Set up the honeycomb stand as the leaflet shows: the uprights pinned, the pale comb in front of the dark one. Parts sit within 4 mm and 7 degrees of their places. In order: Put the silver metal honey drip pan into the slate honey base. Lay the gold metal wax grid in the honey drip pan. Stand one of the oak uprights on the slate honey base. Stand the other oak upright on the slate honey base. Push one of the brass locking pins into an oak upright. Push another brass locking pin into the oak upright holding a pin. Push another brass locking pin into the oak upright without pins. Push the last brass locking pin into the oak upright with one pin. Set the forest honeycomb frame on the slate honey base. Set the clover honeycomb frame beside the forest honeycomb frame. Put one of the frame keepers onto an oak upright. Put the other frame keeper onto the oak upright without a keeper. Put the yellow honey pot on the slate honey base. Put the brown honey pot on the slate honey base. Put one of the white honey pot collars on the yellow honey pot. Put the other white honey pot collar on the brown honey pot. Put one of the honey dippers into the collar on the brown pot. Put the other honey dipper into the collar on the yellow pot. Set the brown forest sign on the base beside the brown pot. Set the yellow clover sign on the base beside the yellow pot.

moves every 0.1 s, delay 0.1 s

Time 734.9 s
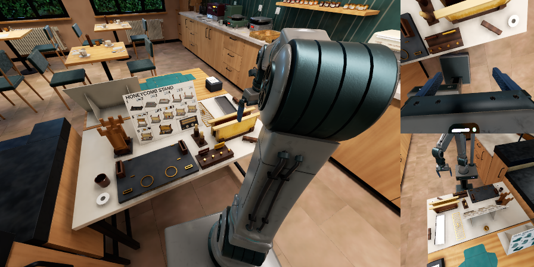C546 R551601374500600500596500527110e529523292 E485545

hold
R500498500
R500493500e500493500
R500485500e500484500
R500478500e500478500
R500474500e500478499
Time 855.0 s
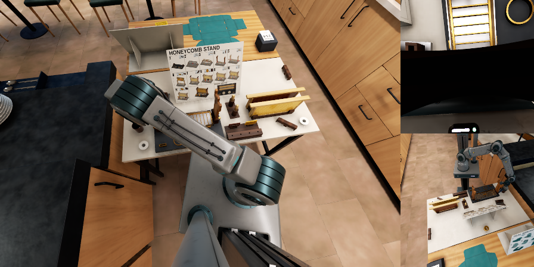C566 R431691355531595506517501401012e461577307 E508566

hold
hold
R501500500500500500500
hold
hold
hold
R500500500
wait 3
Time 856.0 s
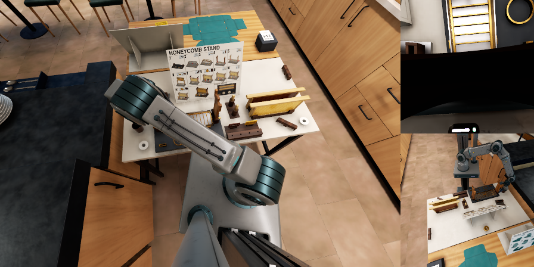C566 R431691355530595506517501401012e461577307 E508566

R501500500500500500513
hold
hold
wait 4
R498490499
R495480501500500499500
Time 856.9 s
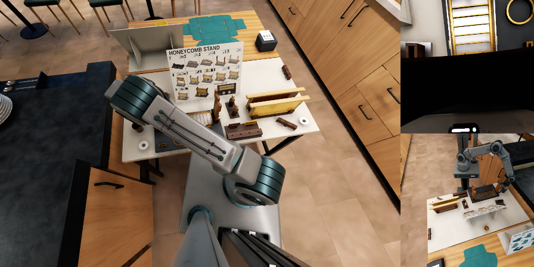C566 R431691355530595506517501401025e461577307 E508566

R490472512
R485469524
R485466536
R489465541500500500516
R500464542
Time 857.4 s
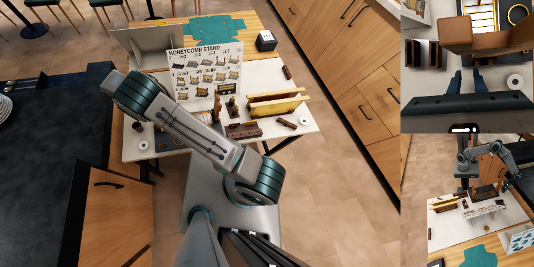C566 R425677364531595506517501401025e463576309 E508566

R512464540
R528466531
R541470522
R549473513
R552476507500499501500
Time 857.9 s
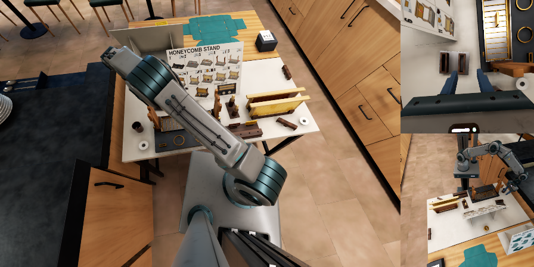C566 R434660381531595506517501401041e470570317 E508566

R552479502499497503500
R553480500498495506500
R553481499497493509500
R552482498497491511500
R551482496496490512500
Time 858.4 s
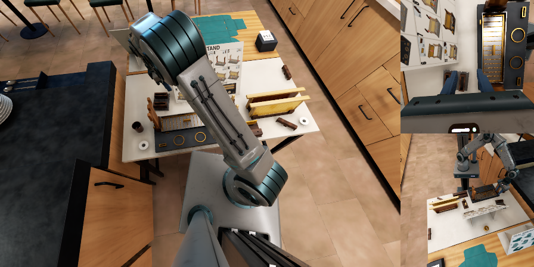C566 R459649383524597506522500402041e488548315 E508566

R552483496496490512500
R553484496496491510500
R554485496496492508500
R555487495497495505500
R556490495
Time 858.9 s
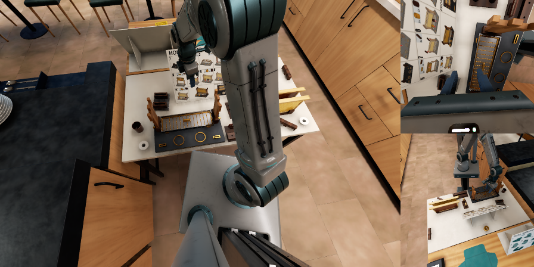C566 R489640382503600501540500408041e513532312 E508566

R557495495
R557500494
R555509492
R553517489
R549524487
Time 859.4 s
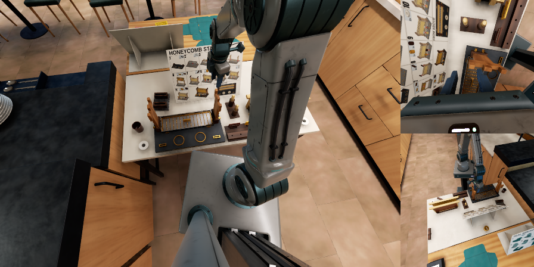C566 R519639378501600500541500409041e526527309 E508566

R544528486
R537526487
R530521490
R522514494
R515507497
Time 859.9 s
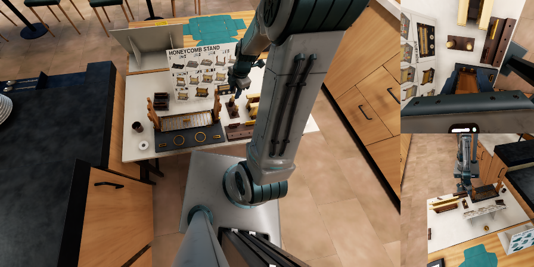C566 R540652372501600500541499409041e533529313 E508566

R508502498
hold
hold
hold
B503500496
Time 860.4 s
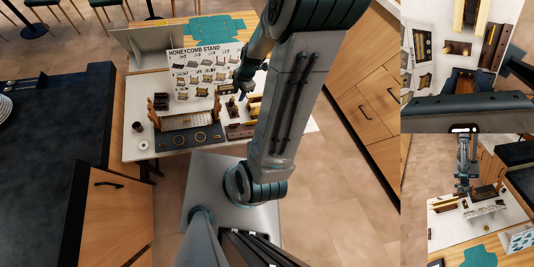C566 R545653371501600500541499409041e535529314 E508566

B511500482
B522499463
R502501502 B531498445
B536498437
B537498438
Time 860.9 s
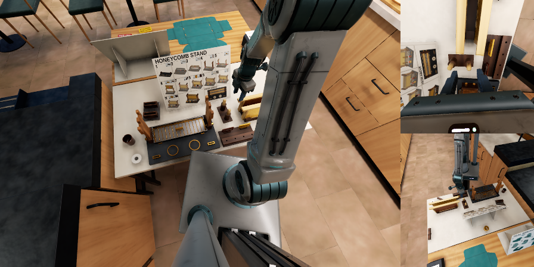C566 R545653371501600500541499409041e533529311 E508566

R500500500 B532498446
R500500500 B524499460
B512499480
R498499498
hold
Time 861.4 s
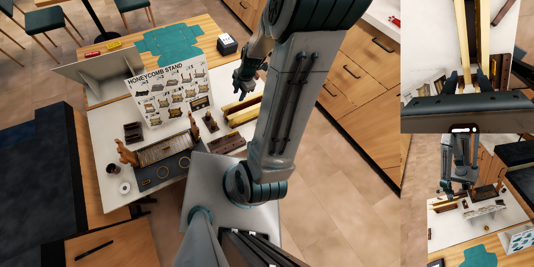C566 R545654371501600499541499409041e535529313 E508566

hold
hold
hold
hold
R508503504
